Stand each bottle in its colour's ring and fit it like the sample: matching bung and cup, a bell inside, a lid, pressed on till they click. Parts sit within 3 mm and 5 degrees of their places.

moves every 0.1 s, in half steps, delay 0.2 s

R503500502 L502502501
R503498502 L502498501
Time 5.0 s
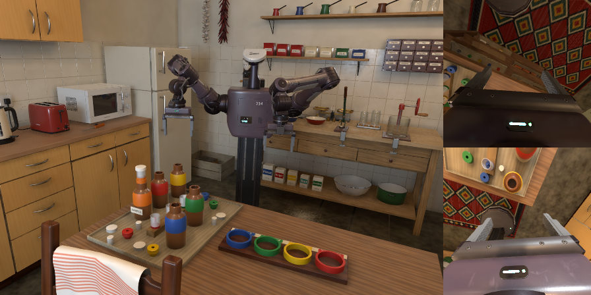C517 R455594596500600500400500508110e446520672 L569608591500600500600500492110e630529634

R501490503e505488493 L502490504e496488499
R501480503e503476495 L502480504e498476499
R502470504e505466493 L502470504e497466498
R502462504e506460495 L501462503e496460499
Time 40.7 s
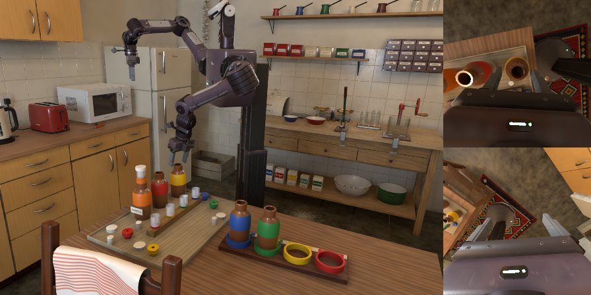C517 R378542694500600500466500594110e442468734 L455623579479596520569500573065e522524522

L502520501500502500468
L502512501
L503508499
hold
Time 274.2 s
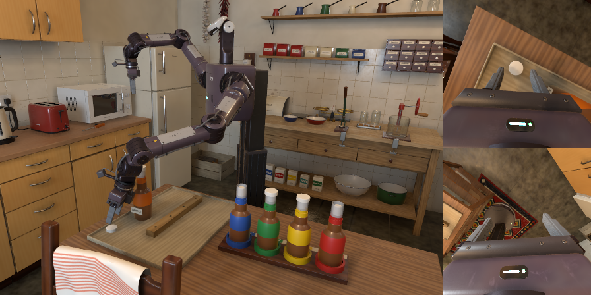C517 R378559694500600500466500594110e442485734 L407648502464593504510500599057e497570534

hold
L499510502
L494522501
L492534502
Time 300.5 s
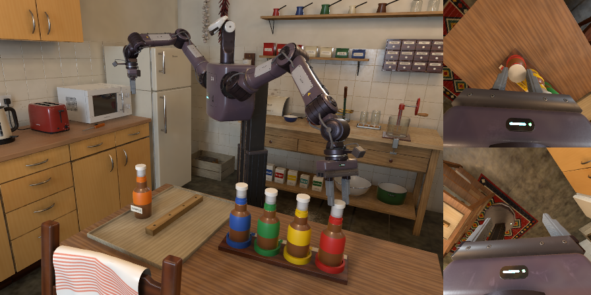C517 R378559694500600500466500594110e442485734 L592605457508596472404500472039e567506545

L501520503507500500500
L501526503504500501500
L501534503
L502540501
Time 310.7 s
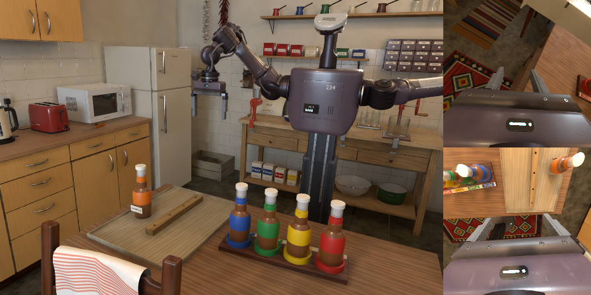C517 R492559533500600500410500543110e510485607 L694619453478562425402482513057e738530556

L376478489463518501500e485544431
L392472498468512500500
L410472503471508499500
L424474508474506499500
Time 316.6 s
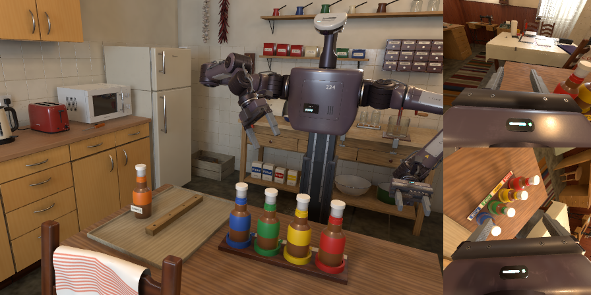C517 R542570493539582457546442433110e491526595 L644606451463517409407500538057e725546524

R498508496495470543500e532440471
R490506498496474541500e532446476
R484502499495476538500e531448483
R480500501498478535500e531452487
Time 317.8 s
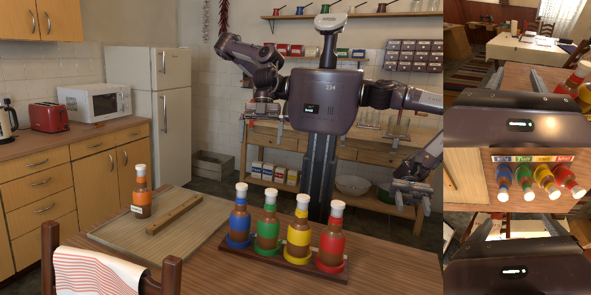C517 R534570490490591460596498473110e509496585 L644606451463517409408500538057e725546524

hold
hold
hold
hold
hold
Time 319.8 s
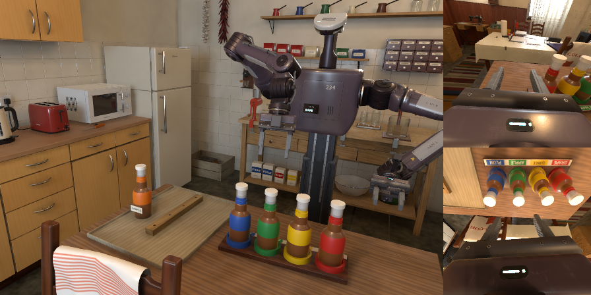C517 R547580482489594467596500470066e520498569 L628607462454516413412500547057e719553518

R558542470511506495500 L404504548499510502500
R546534476507504497500 L404506540500508500500
R535526481504502498500 L403506535500508500500
R522516489 L405504529500510500500
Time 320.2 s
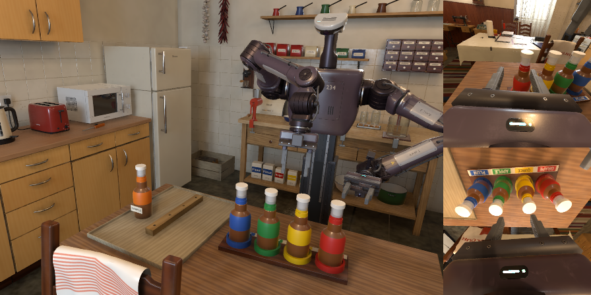C517 R564592472492597479594500465057e538507552 L604609474444514418417500556057e703569511

R511510495 L411502523500508500500e434524479
R506506499 L423504512498506499500
R500502500500500500500 L437506500
L454508485500502500500
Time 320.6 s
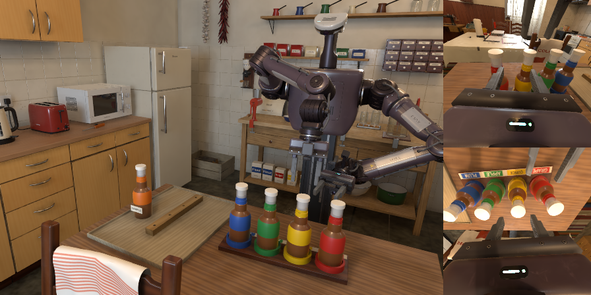C517 R568595469492598480594500465057e542509549 L586609479440514421420500561057e692575507

L466510479
L478508482
L489504492
L494502498
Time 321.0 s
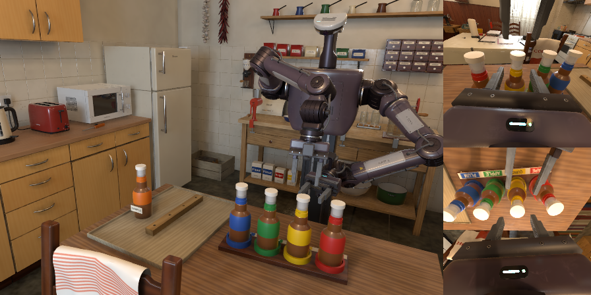C517 R568595469492598481594500465057e543510549 L574611475439514422421500562057e683577505

hold
hold
R499502504
hold
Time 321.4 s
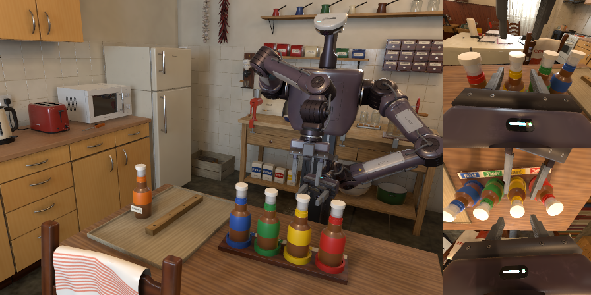C517 R568595469492598480594500465057e543510549 L573611474439514422422500562057e682577505

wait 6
R497508501 L495502497
R497516498 L489504488
R496528495 L482504480
R496538492 L477506474
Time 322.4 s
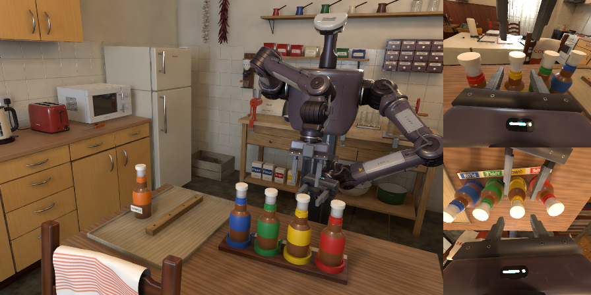C517 R568596468492598480594500465057e543510549 L573611473439514422421500562057e682577505

R496540495 L475506473
R497534498 L477506474e485490490
R499524502 L484504481
R499516504 L488502489
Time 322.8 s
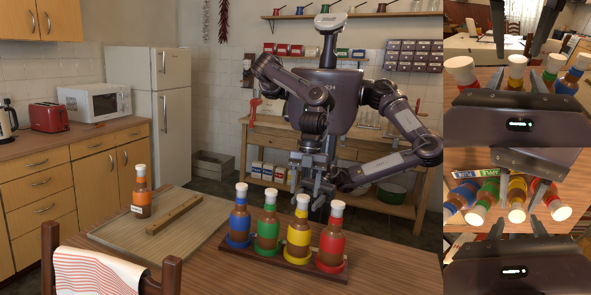C517 R567605466492598481594500465057e544516546 L567613466439514422421500562057e679576504

R499508504 L493502495
R499504504 L499502502
hold
R499500504500500500471 L501500503500500500465
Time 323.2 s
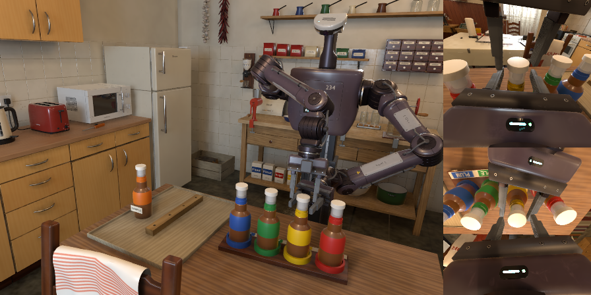C517 R568607466492598480594500465057e544517546 L566613464439514422421500562057e678576503

hold
L498500503
hold
hold
hold
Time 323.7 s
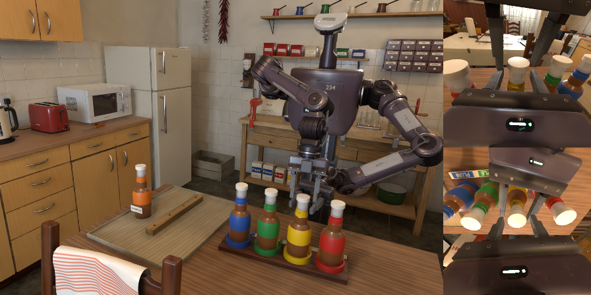C517 R568607466492598481594500465044e544517546 L566613464439514422422500562050e678576503

hold
hold
hold
hold
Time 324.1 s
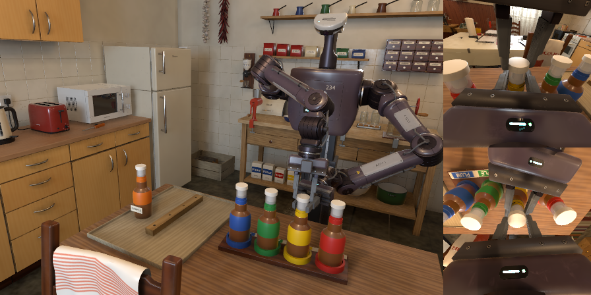C517 R568607466492598481594500465039e544517546 L566613464439514422421500562033e678576503

R498498503 L499506504
R498496503 L499510504
R499492502 L499512504
R499488502 L499516504
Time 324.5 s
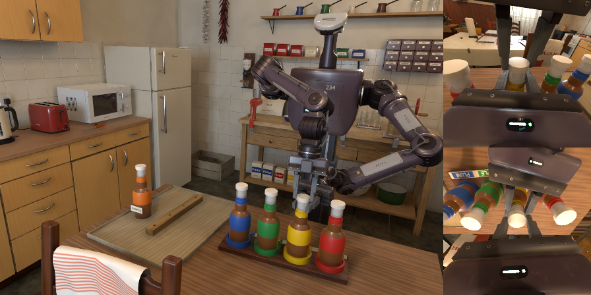C517 R568607466492598481594501465039e544517546 L566613464439514422421500562033e678576503

R499484502 L499518504
R499492504 L499520504
R498498503 L499524504
R497498501 L499526504
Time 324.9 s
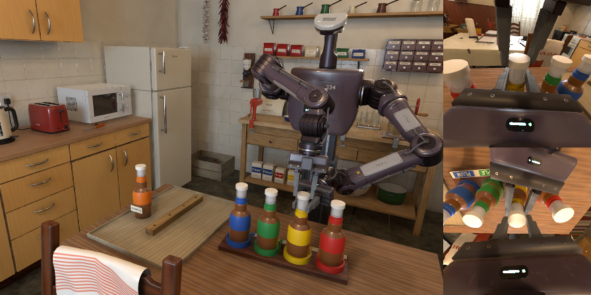C517 R568605466492598480594500465039e544516546 L566613464439513422421500562033e677576503

R497496501 L499528504
R499496502 L499530504
R499498502
R497500501 L499532504
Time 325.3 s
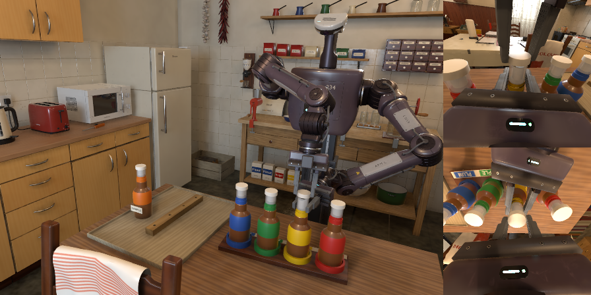C517 R568603466492598480594501465039e544515546 L566613464439512422421500562033e677577504

hold
hold
hold
R497502501
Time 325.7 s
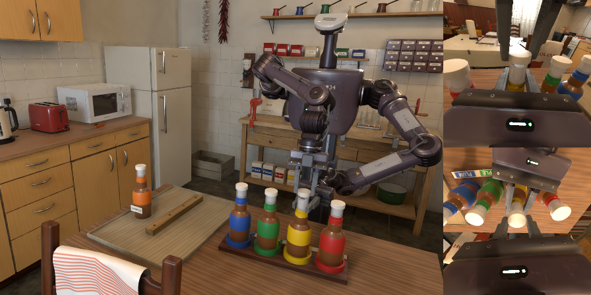C517 R568603467492598480594500465039e545515546 L566613464439512422421500562033e677577504

hold
R495502497
hold
hold
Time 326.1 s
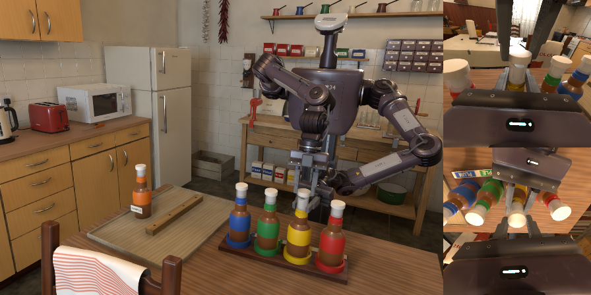C517 R568603467492598480594500465039e545515546 L566613464439512422421500562033e677577504

hold
R497492501 L499518504
R496480502 L499504504503502495524
R488470506 L499502504
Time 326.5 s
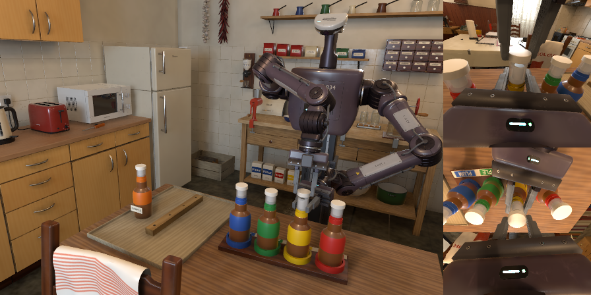C517 R568602466492598480594501465039e545515546 L566613464439512422421500562033e677577504

R477464516e487470515
R456474525e468472522
R434490532
R416498537
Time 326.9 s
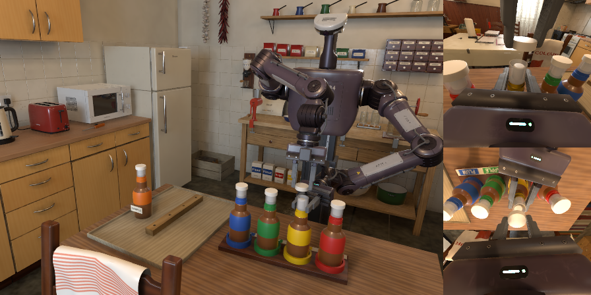C517 R564596467492598480594500465039e540509550 L566613464438514423422500562048e678576503

R405502539
R404502540
R405500541 L501500503
R414500540 L506496509
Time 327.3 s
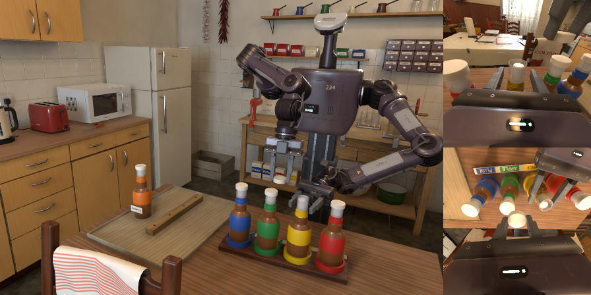C517 R547595474492598480594500465039e529507556 L566613464438514423422500562057e678576503

R424500535e464494534 L512494518
R437500527 L521490529504500498500
R452500520 L530486538506500495500
R470502516e482512512 L531486536506498495500
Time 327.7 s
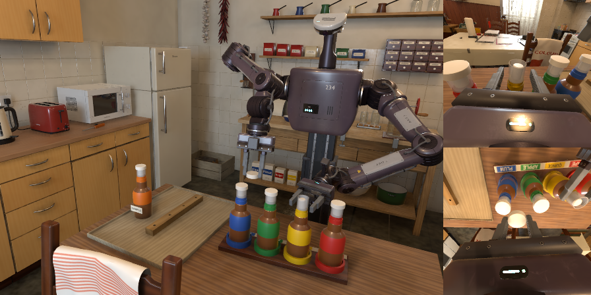C517 R526595482493598480594500465039e515506567 L567612467438515423422500562057e681575504

R483502510e487514505 L526488533505498496500
R491502506e496508499 L517492524
L511494515
L504498508500500500500
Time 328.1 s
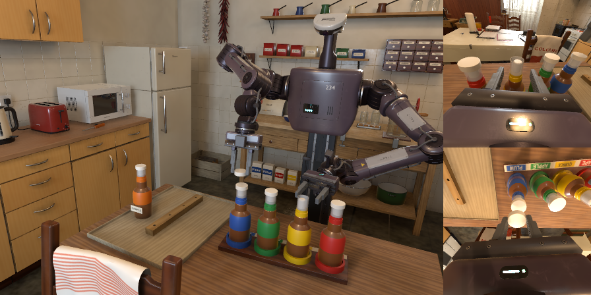C517 R520595485492598480594500465039e512507570 L573609473439520423421500562057e685574504

hold
hold
hold
hold
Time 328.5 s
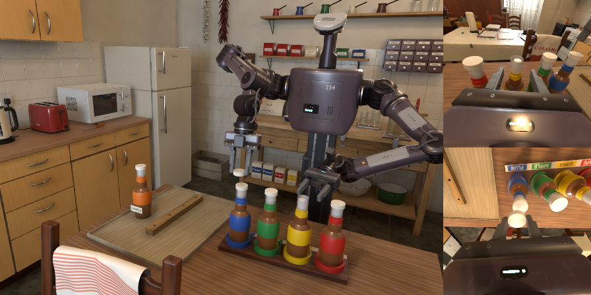C517 R519595485492598481594500465039e512507570 L574608475440521423421500562057e686574504

hold
R505500503
hold
hold
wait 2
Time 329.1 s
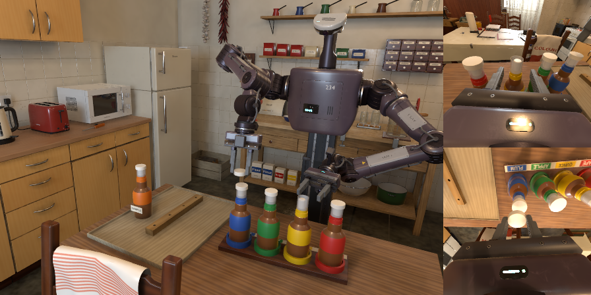C517 R520594485492598481594500465039e512507570 L574608475440521423421500562057e686574504

L501494503505502496489
L501486503510504492500
L502484504515504489500
L500486507519504484500
L499488509520506482500
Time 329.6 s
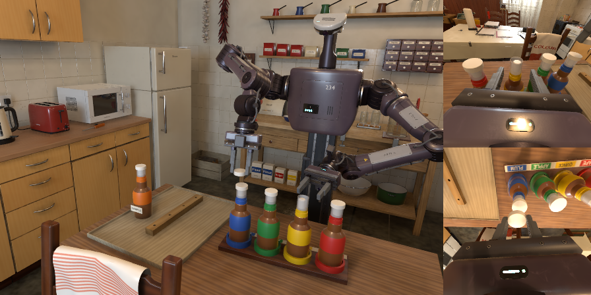C517 R520595485492598481594500465039e512507570 L574606475439527426423500563057e690569503

L500490507519506484500
L503494507517504485500
L500494507516506484500
L501496506517506483500
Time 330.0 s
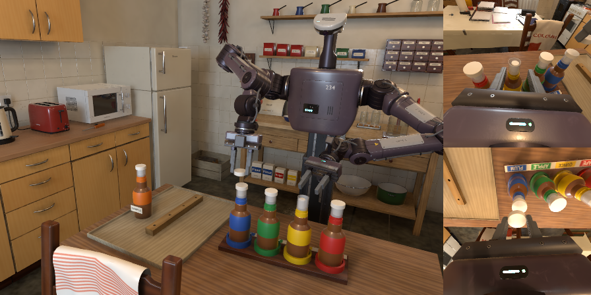C517 R520595485492598481594500465039e512507570 L574602476441544433425500566046e695567505

L502498504517504483500
L501496503520504482500
L498494503523506477500
L496492502524506476500e407484469
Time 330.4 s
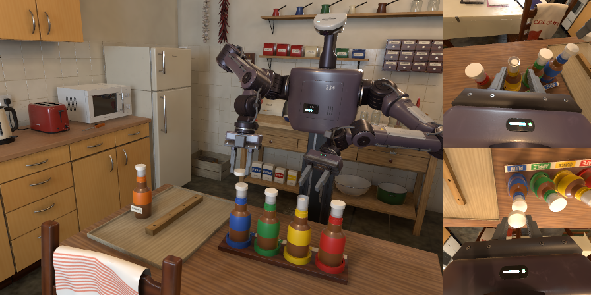C517 R520595485492598481594500465039e512507570 L574601476444557440427500568046e691571505

L490486500524502476500e414442455
L487486501523498474500e427392447
L490492500523494474500e439366455
L497496498524488476500e441372473
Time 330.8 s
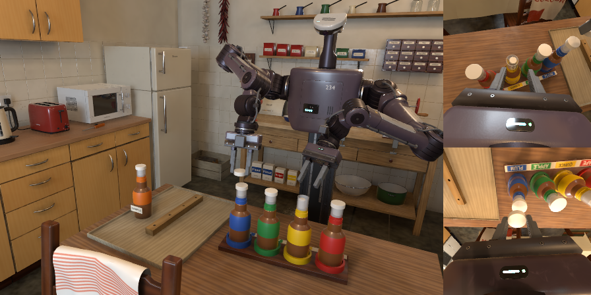C517 R520595485492598481594500465039e512507570 L572598476453575454429499570046e675568499

L497498498525486478500e442392489
Re505502493 L492498497525488478500e437408500
L490500498525488478500e435422509
L490500498526488479500e428432516
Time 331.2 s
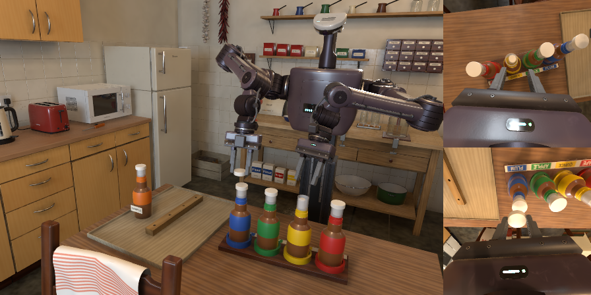C517 R520595485492598481594500465039e511507570 L570597475471590467424500565046e662541492

L488502499526488479500e424444522
L486502500525488481500e419452529
L486504500526488484500e414462536
L487500498521490488500e423474537
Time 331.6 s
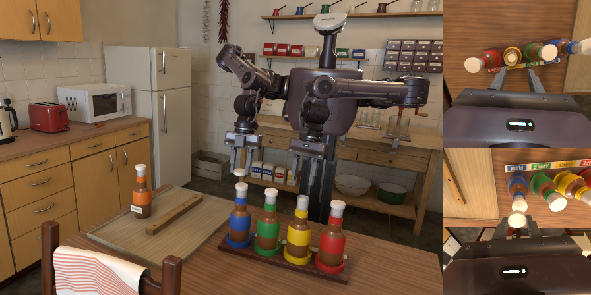C517 R520594485492598480594500465039e512507570 L567597474489598484418500557046e647526495

L488500496513494492500e438488533
L492500497507498497500e455494522
hold
L503500502500500500500
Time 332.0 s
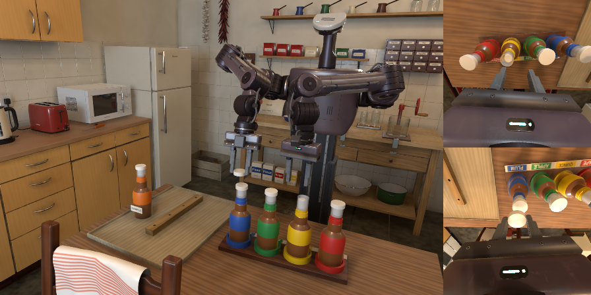C517 R519595485492598480594500465039e511507570 L563597473500600499414500551046e632520502

L505502503
hold
hold
hold
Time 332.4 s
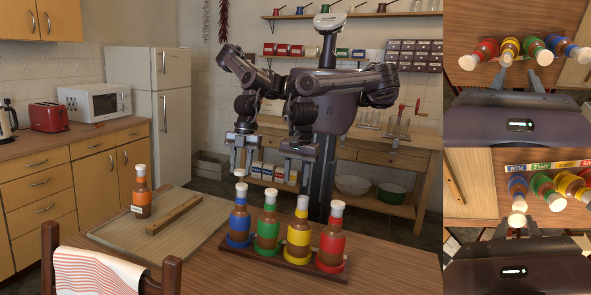C517 R520595485492598480594500465039e511507570 L563597473500600500414500551046e630519503

L508502503
L509502501
hold
hold
hold
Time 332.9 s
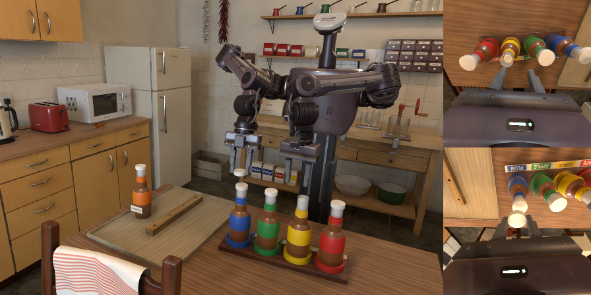C517 R520595485492598481594500465039e511507570 L563597473500600500414500551046e631519503

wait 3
L502508501
L499514497e484502509
L497522493e479500512
L496526492e476502513
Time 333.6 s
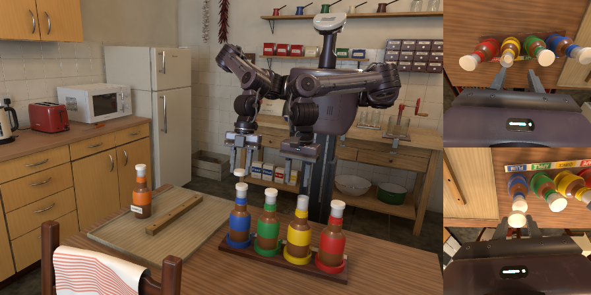C517 R520595485492598480594500465039e511507570 L563597473500600500414500551046e630520503

L496526495e480506511
L499522497e485506507
L502518501e489506505
L503514502e492504504
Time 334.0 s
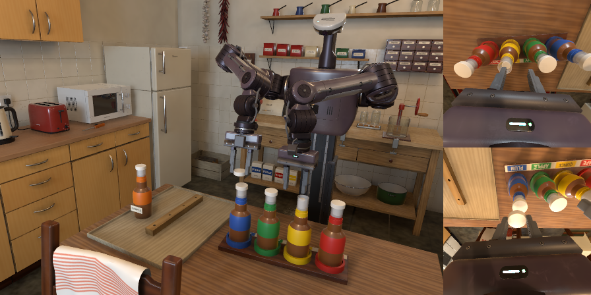C517 R520595485492598480594500465039e511507570 L561603471500600500414500551046e627520504

L505512503e492502504
L505512503e492502504
L503510502e492504504
L503508502e492504504
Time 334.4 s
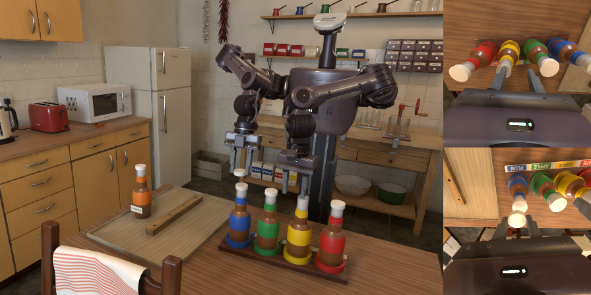C517 R520595485492598480594500465039e511507570 L561606470500600500414500551046e627520504

L504506501
hold
hold
hold
